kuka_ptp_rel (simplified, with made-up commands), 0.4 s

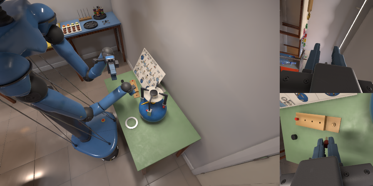R joints -25 10 94 21 -80 7, 502 67 153, 21 48 -85, 37 -84 -39, 11. L joints -17 9 134 71 -75 62, 403 -101 534, 12 -99 2, 12 4 99, 29. Torso joints 705. Base. Camera 474 -627 1046, 8 59 -80, 98 -18 -4

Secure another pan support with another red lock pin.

R: PTP_REL {A1 0.33, A2 0.13, A3 -0.35, A4 0.28, A5 0.06, A6 -0.33}
R: GRIP(0.5)
L: PTP_REL {A1 -0.26, A2 0.29, A3 -0.54, A4 -0.22, A5 0.12, A6 -0.08}
SET_base({forward -63.1, left -4.8, turn_left -6.94})
